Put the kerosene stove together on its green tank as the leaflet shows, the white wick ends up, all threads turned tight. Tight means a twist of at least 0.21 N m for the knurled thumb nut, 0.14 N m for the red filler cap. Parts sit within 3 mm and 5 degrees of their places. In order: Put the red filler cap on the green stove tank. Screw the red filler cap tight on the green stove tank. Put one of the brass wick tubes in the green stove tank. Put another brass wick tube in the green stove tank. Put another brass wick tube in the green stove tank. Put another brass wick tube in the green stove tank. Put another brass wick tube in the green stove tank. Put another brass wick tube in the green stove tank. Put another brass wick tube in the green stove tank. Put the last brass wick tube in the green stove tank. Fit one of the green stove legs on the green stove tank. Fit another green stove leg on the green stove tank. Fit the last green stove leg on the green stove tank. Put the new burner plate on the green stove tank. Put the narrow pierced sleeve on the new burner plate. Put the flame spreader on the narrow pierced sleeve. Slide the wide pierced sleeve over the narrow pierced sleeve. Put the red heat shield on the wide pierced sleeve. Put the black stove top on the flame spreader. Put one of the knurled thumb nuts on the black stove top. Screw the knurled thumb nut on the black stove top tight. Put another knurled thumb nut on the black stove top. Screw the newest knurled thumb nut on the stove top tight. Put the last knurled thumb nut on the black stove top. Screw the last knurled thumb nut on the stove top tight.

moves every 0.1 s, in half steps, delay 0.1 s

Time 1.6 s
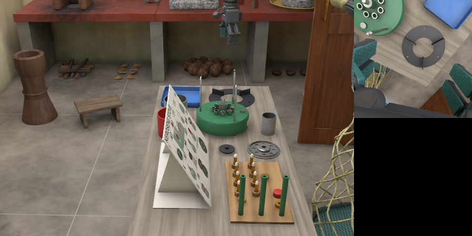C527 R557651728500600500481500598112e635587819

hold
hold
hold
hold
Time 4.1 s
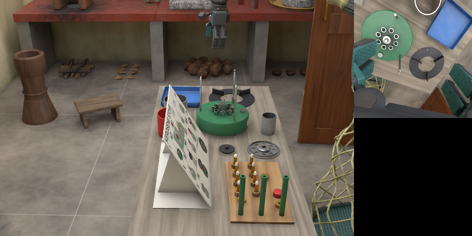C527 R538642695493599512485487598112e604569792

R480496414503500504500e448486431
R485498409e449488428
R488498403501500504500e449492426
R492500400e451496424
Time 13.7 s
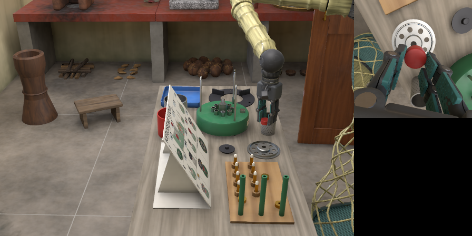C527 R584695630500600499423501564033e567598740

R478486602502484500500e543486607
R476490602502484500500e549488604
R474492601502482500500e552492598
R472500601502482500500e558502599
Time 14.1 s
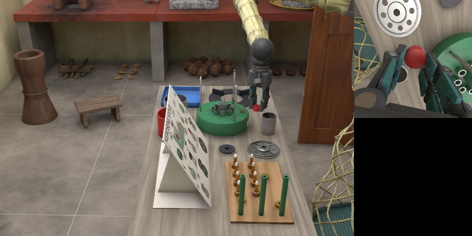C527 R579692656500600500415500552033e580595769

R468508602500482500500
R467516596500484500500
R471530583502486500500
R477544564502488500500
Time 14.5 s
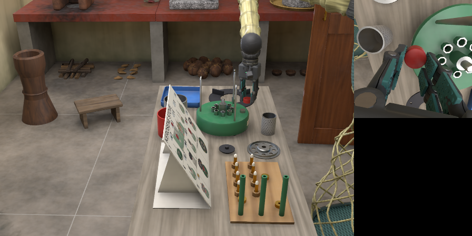C527 R572695674500600499409501542033e590596784

R485546538
R494536515500498502500
R499526504
R500514500
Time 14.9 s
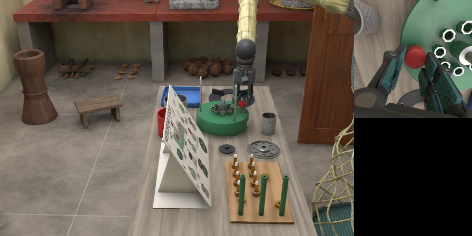C527 R569704682500600500407500538033e594599790

hold
hold
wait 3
R501498496e497504496
Re497504496
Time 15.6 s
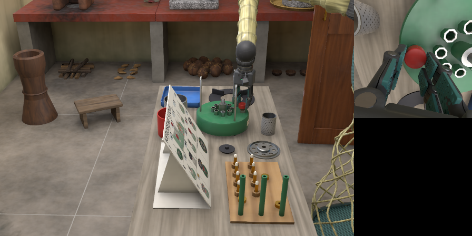C527 R569705682500600499408500538033e594600790

R500500498
hold
hold
hold
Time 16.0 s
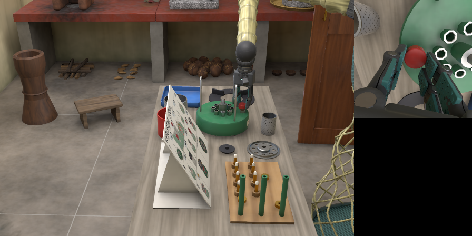C527 R569705681500600499408500538033e594601790

R502504500
R504508499
R504508499
R502508498
R500510498
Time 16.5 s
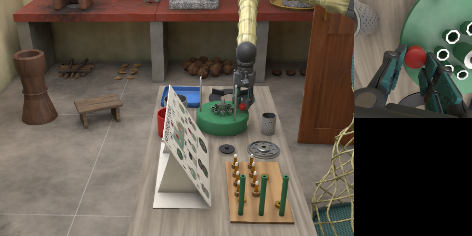C527 R570706681500600500408500538033e594601789

R500510500
R502508500
R502508500
hold
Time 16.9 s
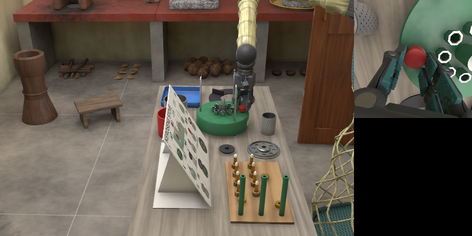C527 R570709681500600499408500538033e593602789

R500502500
hold
hold
R503500495502540500500e500514502
R507500493502580500500
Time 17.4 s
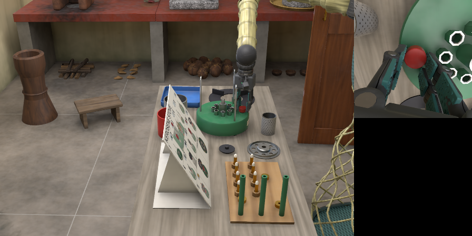C527 R570709681500600500409500542033e593602789

R509502491500596500500
R507502489500600500500
R505502489500600500500e497518496
R504502487500600500500e498522498
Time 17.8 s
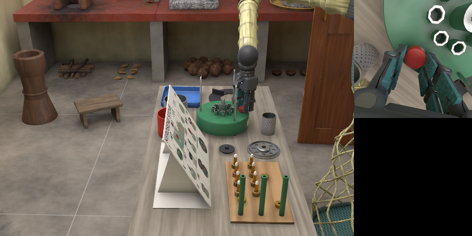C527 R572709680500600500461500592033e593605789

R502502488500600500500e495518495
R500502486500600500500e493514493
R498502486500600500500
R494502489500598500500
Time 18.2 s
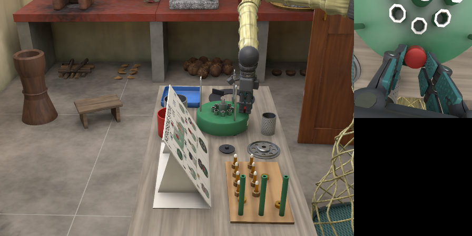C527 R572709677500600500536500593033e592609788

R494502489500600500500e497518496
R493502491500602500500e500524498
R491502491500602500500e497518496
R489502493500604500500e500518500
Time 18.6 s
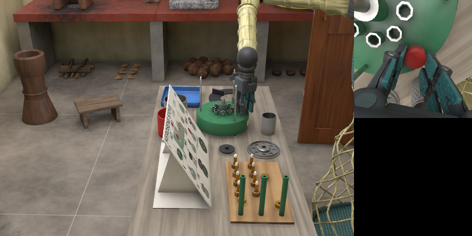C527 R570709676500600500591500542033e592612787

R489502495500604500500e503516504
R490502497500598500500e503512504
R494500499500560500500
R498500498500520500500
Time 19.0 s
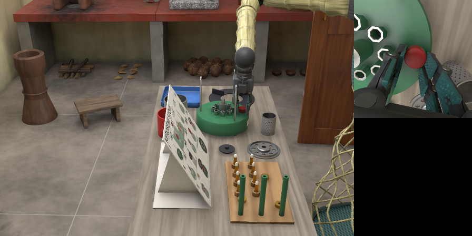C527 R568710675500600500595500468033e592615787

hold
hold
R500500498500500500510
R500500498500500500506
hold
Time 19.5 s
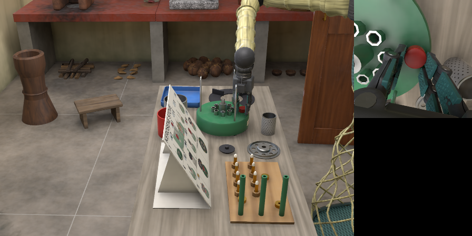C527 R568710675501600500594500467034e592615787

R502500498
R504500497500474500500
R508500499498432500500
R512498498498406500500e500488500
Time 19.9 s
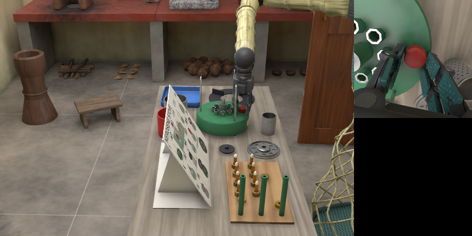C527 R568710675501600500597500474039e591615787

R512498500500396500500e500492502
R510500503500396500500e500492500
R509500505500398500500e500484500
R509498507500398500500e503484504
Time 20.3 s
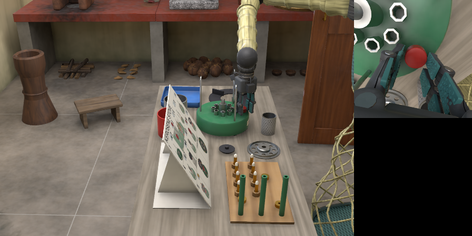C527 R570710675500600500588500548039e591613787

R509500507500400500500e503484506
R507502509500400498500e503488504
R503498510500398498500e503486508
R500498512500400500500e505484503
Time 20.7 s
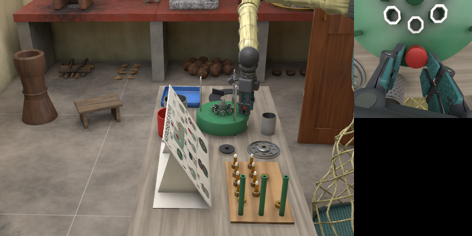C527 R572710677500600500530500596039e592609788

R497498510500402500500e502484502
R497500510500400500500e502484502
R495500509500400500500e502488502
R493498507500402500500e500486498
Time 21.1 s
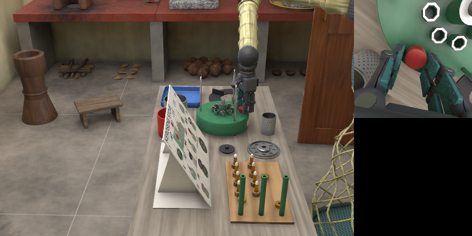C527 R572710680500600500455500589039e593606789

R493498507500404500500e500486498
R495498505500426500500e500486500
R498500500500464500500
hold
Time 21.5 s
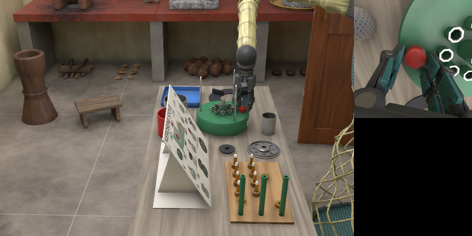C527 R570710681500600500409500541039e593603789

R500500500
hold
hold
R500500498500500500461
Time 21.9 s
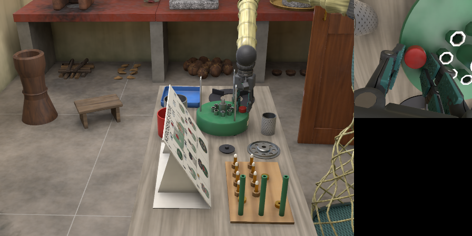C527 R570710681500600500407500537039e593603789

hold
hold
hold
R502498500500508500500
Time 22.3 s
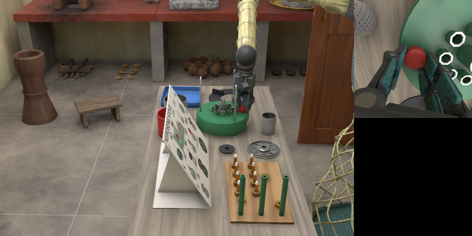C527 R570710681500600500407500537033e593603789

R506500497500542500500
R507500495500578500500e503514504
R509500493500594500500e500516500
R507500491502596500500e498516500
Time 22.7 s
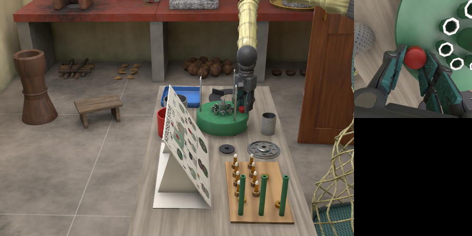C527 R571710680500600500429500571033e593604789

R507500489502596500500e495516495
R504500487500598500500e498516498
R502500488500600500500e495514497
R500500488500600500500e497516492
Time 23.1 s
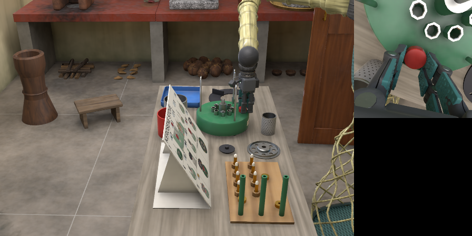C527 R572710678500600500496500600033e593607788

R498500486500600500500e495516493
R496500488500600500500e495512493
R494500489500600500500e497516496
R492500489500600500500e497518494
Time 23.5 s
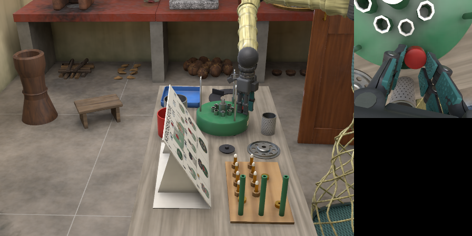C527 R571710676500600500567500575033e592610787

R491500491500602500500e497516494
R491500493500604500500e500516498
R489500495500606500500e502518500
R490500497500600502500e503510504
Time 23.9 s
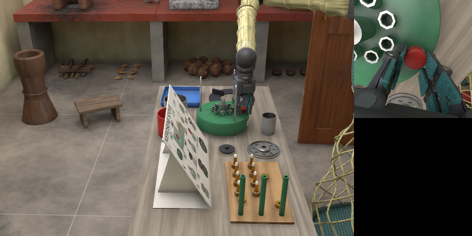C527 R569710675501600500600499505033e591614787

R493500497500564502500e500506500
R497500496500524500500
hold
hold
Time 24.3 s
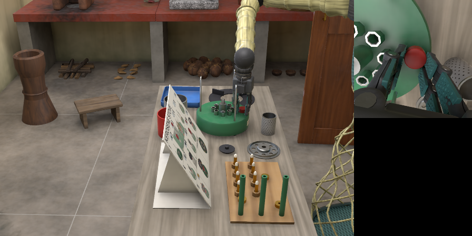C527 R568710676501600500594499466033e592615787

R500500498500500500500
hold
hold
hold
R500500500500500500500
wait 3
R500500498500500500510
R500500498500500500506
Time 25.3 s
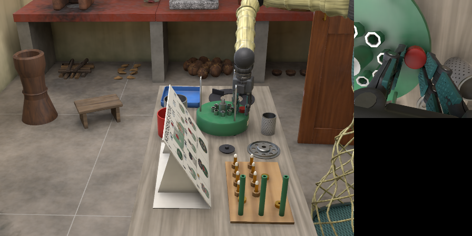C527 R568710676501600500594499465033e592615787

hold
hold
R502498500500492500500
R506498497500458502500
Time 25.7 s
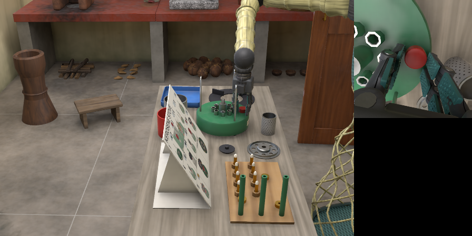C527 R567710675501600500594499465039e592615787

R510500497498424502500
R512500496498408500500e500490502
R510498501500400500500e500492500
R511500505500396500500e500486500
